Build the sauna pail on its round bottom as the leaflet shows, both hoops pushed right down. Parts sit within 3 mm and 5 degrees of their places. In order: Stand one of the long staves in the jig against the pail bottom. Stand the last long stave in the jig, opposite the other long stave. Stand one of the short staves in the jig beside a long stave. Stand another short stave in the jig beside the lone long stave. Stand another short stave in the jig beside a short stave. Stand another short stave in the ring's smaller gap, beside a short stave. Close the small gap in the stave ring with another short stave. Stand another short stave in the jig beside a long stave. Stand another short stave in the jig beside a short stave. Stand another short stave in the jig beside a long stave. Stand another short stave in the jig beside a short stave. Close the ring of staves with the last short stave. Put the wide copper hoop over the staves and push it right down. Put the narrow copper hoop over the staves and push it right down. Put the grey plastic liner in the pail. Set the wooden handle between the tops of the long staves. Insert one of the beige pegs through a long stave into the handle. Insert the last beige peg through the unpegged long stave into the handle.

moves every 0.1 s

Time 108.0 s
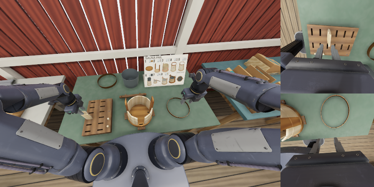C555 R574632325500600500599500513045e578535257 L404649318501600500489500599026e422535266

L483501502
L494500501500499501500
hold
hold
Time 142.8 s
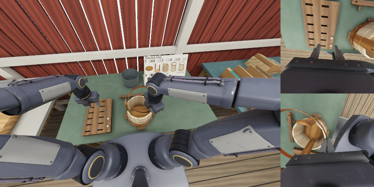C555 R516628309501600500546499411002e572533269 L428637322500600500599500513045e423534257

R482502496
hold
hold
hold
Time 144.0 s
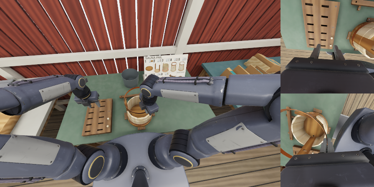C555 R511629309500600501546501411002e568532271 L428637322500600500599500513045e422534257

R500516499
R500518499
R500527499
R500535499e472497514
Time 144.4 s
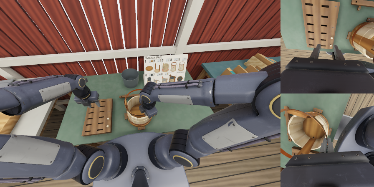C555 R511639309500600503546502411002e563532274 L428637322500600500599500513045e422534257

R500535499
R500531499
R501521499499500500500
R501512499497500499500
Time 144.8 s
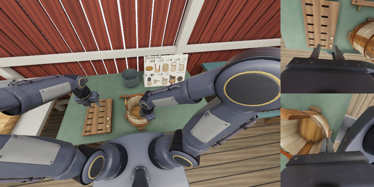C555 R511653309500600502547501412002e551532281 L428637322500600500599500513045e423534257

R500504500493500496500
R499500501490500495500
R499498500493500497500
R500499499498500499522
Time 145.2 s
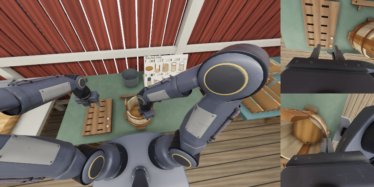C555 R511654309505599491546489412002e546533287 L428637322500600500599500513045e423534257

hold
hold
hold
hold
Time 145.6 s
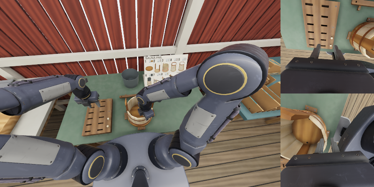C555 R511654309506599490546489412024e546533287 L428637322500600500599500513045e423534257

hold
R501500500501500501500
R499503504506500503500
R498507507510501505500
R498511505507501505500
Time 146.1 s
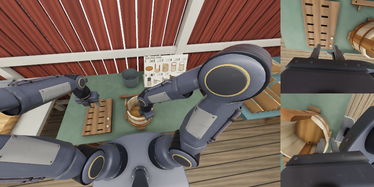C555 R510655311502600498546498411024e546533286 L428637322500600500599500513045e423534257

R499514502
R500513500
R501509499
R501504499
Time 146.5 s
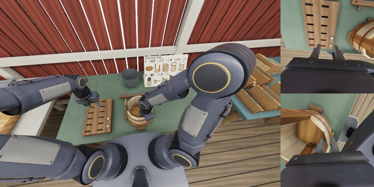C555 R510660311500600500546500411024e542534289 L428637322500600500599500513045e423534257

hold
hold
hold
hold
R500495499 L507502510500495500495
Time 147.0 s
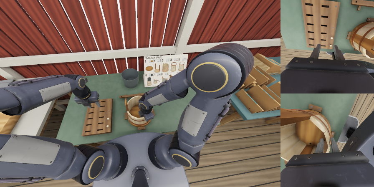C555 R510661312500600500546500411024e542534289 L428637322500600500599500513045e423534257

R501490498 L514505523500489500500
R501485499 L521507536500484500500
R502480499500499500500 L527509546500479500500
R508472500500496500500 L530511552500476500500
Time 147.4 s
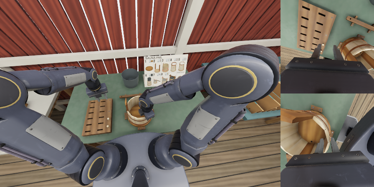C555 R511653311499600500547500412024e548532285 L438641340500600499592500540040e429536274

R519468501500491500521 L530512552501475500500
R538474502500480500500 L531512553501475500500
R555484504500470499500 L532511554501475500500
R564490505500466499500 L532511555501475500500
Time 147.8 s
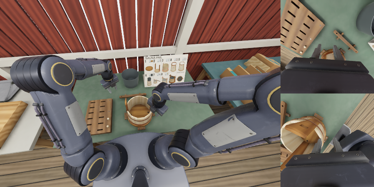C555 R528643313499600500574501432044e568532273 L451647363500600499570501571040e441544295

R566491505500465499500 L531512555501475500500
R565491505500465499500 L530512554501475500500
R565491505500464499500 L529512554501475500500
R562491505500466499500 L527511550501476500500
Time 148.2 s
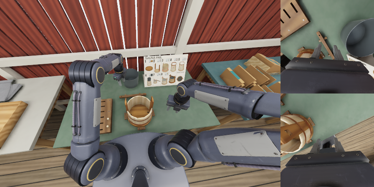C555 R553640315499600500596501472045e582536258 L463651384500600499544501590040e455560313

R558492505500468499500 L526510548501478500500
R545494504500475499500 L520507537501483500500
R533495502500483499500e505503494 L513505526501488499500
R518497500500490499500 L506502514501493499500
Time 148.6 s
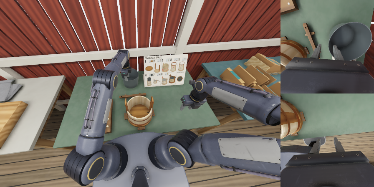C555 R573637317499600500600501509045e585539250 L472655400500600499518501598040e462580325

hold
R500499499
hold
hold
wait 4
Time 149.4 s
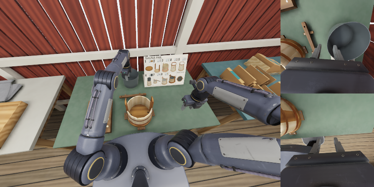C555 R575637317499600499599501513045e585539251 L473656402500600500516500599040e462582325

hold
L498499498
hold
hold
hold
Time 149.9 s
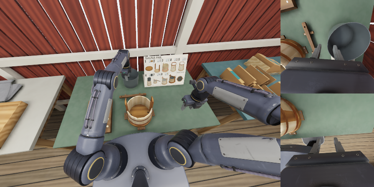C555 R575637317499600499599501513045e585539251 L473656402500600500516500599040e462581325

L499508499
L499516499
L499519498
L499515498500500500460
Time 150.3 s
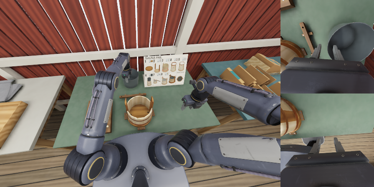C555 R575637317499600499599501513045e585539250 L473661401500600500516500599040e462583326

L499509498
hold
L499499499
hold
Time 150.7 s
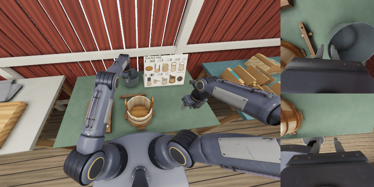C555 R575637317499600499599501513045e585539251 L473664401500600500516500599016e462584326

hold
hold
hold
L499497498
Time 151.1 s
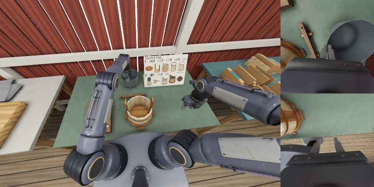C555 R575637317499600499599501513045e585539251 L472664401500600500516500599004e462584326

L500487495
L502474490
L505464477
L509460463
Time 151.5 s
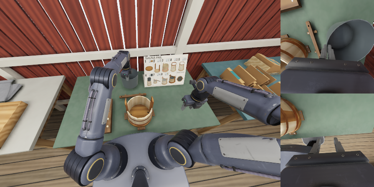C555 R575637317499600499599501513045e585539250 L474652394500600500516500599004e463574322

L511459455
L511462453
L511462453
L512461452
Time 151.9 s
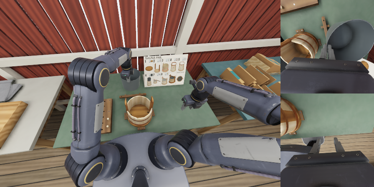C555 R575637317499600499599501513045e585539251 L479636374500600500516500599004e463552305

L512461452
L512461452
L511462453
L511461453
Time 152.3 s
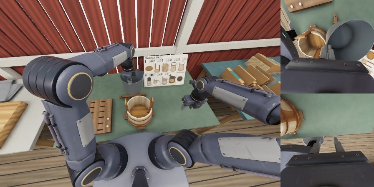C555 R575637317499600499599501513045e585539251 L485619354500600500516500599004e460539286

L511461452
L512461451
L512466451
L513469447
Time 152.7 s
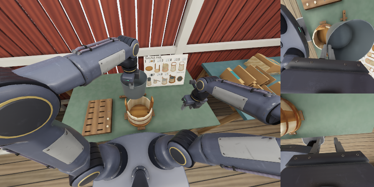C555 R575637318499600499599501513045e585539251 L490604333500600500516500599004e452532268

L514477445
L514484445
L511491456
L508496468
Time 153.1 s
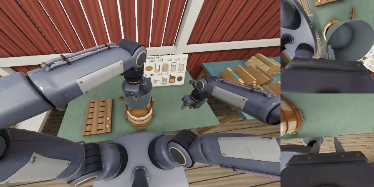C555 R575637318499600499599501513045e585539251 L495599314500600500516500599004e443530256

L504499484
hold
L499499499
hold
L499499499501500500500
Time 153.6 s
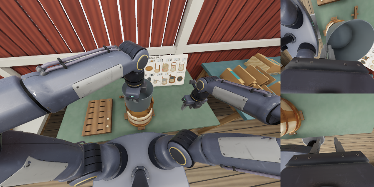C555 R575637318499600499599501513045e585539251 L496598310500600500516500599004e442530254

hold
hold
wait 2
L503508500506500500500
L506517500511500500500
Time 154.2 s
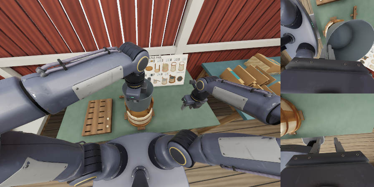C555 R575637318499600499599501513045e585539251 L496599310500600501516499599004e441530254

L504522499508500500500
L501525498503500500500
L499533499
L499540500
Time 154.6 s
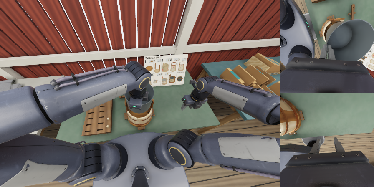C555 R575637318499600499599501513045e585539251 L498612310500599510516490598004e443530254

L499543500
L500544499
L499544499e525502509
L499542499
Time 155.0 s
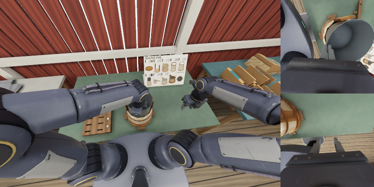C555 R575637318499600499599501513045e585539251 L498632310499600510516490598004e452530258

L499540499
L499538499
L499527499
L499519500
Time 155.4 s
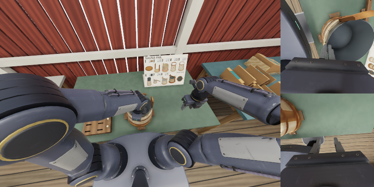C555 R575637318499600499599501513045e585539251 L498648310499599510516490598004e463532264

L499515500
L499513500
L500507500
L500502499
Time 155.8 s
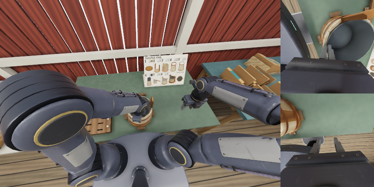C555 R575637318499600499599501513045e585539251 L498654310499599510516490598004e467534268

hold
hold
hold
L499499500500500500514
hold
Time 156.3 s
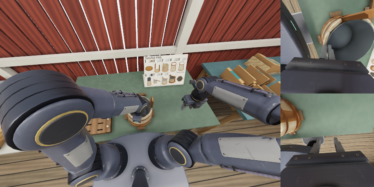C555 R575637318499600499599501513045e585539251 L498654310499600510516490598004e467534268

hold
hold
hold
hold
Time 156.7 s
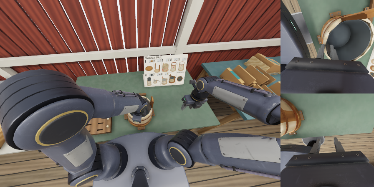C555 R575637318499600499599501513045e585539251 L498654310499600510516490598018e467534268

L499492499
L498480500
L494469507500507500526
L488463516500520500500
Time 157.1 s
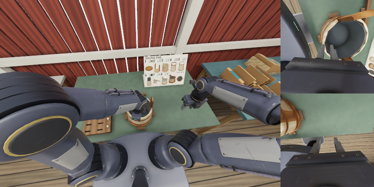C555 R575637318499600499599501513045e585539251 L497646312500599510520490597018e460532265

L482461526499532500500
L476461533498540501500
L473466537498545501500
L472474539499549501500
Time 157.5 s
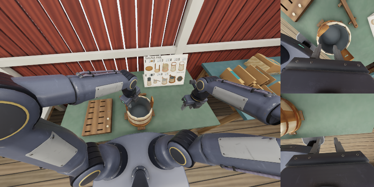C555 R575637318499600499599501513045e585539251 L488629326504600506570492571044e445531268

L473490537499549501500
L473508536499548502500
L474526535500548502500
L475541534500548502500
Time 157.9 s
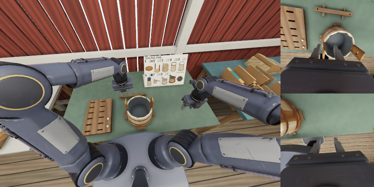C555 R575637318499600500599501513045e585539251 L477632342505600501600495507044e441536280

L476549532500548502500
L476553532501548501500
L477551531502545501500
L476552531502546501500
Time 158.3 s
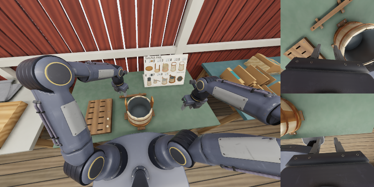C555 R575637317499600499599501513045e585539251 L468651354503600498585496448044e438548300

L477552532502546501500
L478550531502544501500
L481543526502539501500
L486530519502528501500
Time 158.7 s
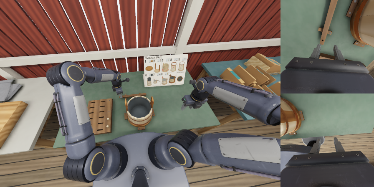C555 R575637317499600499599501513045e586539250 L457675369501600498529498404044e432565316

L492518512502518500500
L497507504
L499501500501502500500
L500499499
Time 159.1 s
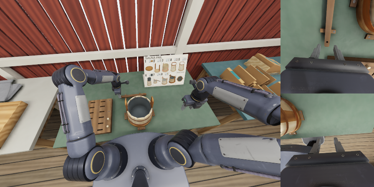C555 R575637317499600499599501513045e586539251 L455680372500600500513500401044e430570319

hold
hold
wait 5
L501499499
hold
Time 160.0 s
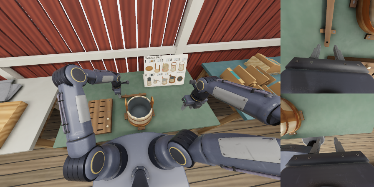C555 R575637317499600499599501513045e585539251 L455680372500600500513500401044e431570319

hold
hold
L499509500
L500519500
L500522499
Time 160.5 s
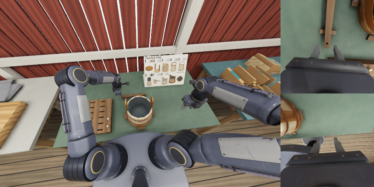C555 R575637317499600499599501513045e585539251 L455684372500600500513499401044e431572320

L500519500500500500460
L499511499500500500460
L500503499501500500460
L500499499
